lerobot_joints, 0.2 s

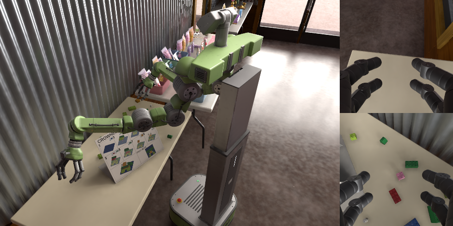R joints -14 5 48 62 59 -102 81, 612 56 285, 32 55 -77, 87 -50 0, 76, tips 18 -46 147, 18 46 147, -18 46 147, -18 -46 147. L joints 59 23 56 26 118 97 -65, 295 809 319, -28 58 -76, 91 42 0, 43, tips 18 30 146, 18 -30 147, -18 -30 147, -18 30 147. Torso joints 780. Base. Camera -554 1067 1279, 52 -60 -60, -76 -66 1
{"right_j1.pos": -14.1, "right_j2.pos": 4.5, "right_j3.pos": 48.3, "right_j4.pos": 61.8, "right_j5.pos": 59.4, "right_j6.pos": -102.4, "right_j7.pos": 81.0, "right_grip.pos": 60, "right_thumb_x.pos": 18.4, "right_thumb_y.pos": -46.0, "right_thumb_z.pos": 146.9, "right_index_x.pos": 18.4, "right_index_y.pos": 45.8, "right_index_z.pos": 146.6, "right_middle_x.pos": -18.4, "right_middle_y.pos": 45.8, "right_middle_z.pos": 146.6, "right_ring_x.pos": -18.4, "right_ring_y.pos": -45.8, "right_ring_z.pos": 146.6, "left_j1.pos": 58.8, "left_j2.pos": 22.6, "left_j3.pos": 56.0, "left_j4.pos": 25.6, "left_j5.pos": 117.6, "left_j6.pos": 96.9, "left_j7.pos": -64.8, "left_grip.pos": 34, "left_thumb_x.pos": 18.4, "left_thumb_y.pos": 29.5, "left_thumb_z.pos": 146.4, "left_index_x.pos": 18.4, "left_index_y.pos": -29.8, "left_index_z.pos": 146.7, "left_middle_x.pos": -18.4, "left_middle_y.pos": -29.8, "left_middle_z.pos": 146.7, "left_ring_x.pos": -18.4, "left_ring_y.pos": 29.7, "left_ring_z.pos": 146.7, "t1.pos": 779.9, "forward.pos": 0.0, "left.pos": 0.0, "turn_left.pos": 0.0}

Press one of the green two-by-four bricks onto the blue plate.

{"right_j1.pos": -14.1, "right_j2.pos": 3.9, "right_j3.pos": 48.7, "right_j4.pos": 62.4, "right_j5.pos": 59.5, "right_j6.pos": -102.7, "right_j7.pos": 81.2, "right_grip.pos": 60, "right_thumb_x.pos": 18.4, "right_thumb_y.pos": -45.9, "right_thumb_z.pos": 146.9, "right_index_x.pos": 18.4, "right_index_y.pos": 46.1, "right_index_z.pos": 146.6, "right_middle_x.pos": -18.4, "right_middle_y.pos": 46.1, "right_middle_z.pos": 146.6, "right_ring_x.pos": -18.4, "right_ring_y.pos": -46.1, "right_ring_z.pos": 146.6, "left_j1.pos": 59.0, "left_j2.pos": 22.0, "left_j3.pos": 56.7, "left_j4.pos": 26.0, "left_j5.pos": 117.7, "left_j6.pos": 97.1, "left_j7.pos": -65.2, "left_grip.pos": 34, "left_thumb_x.pos": 18.4, "left_thumb_y.pos": 29.7, "left_thumb_z.pos": 146.4, "left_index_x.pos": 18.4, "left_index_y.pos": -30.1, "left_index_z.pos": 146.1, "left_middle_x.pos": -18.4, "left_middle_y.pos": -30.1, "left_middle_z.pos": 146.1, "left_ring_x.pos": -18.4, "left_ring_y.pos": 30.0, "left_ring_z.pos": 146.1, "t1.pos": 779.9, "forward.pos": 37.5, "left.pos": 6.3, "turn_left.pos": 0.7}
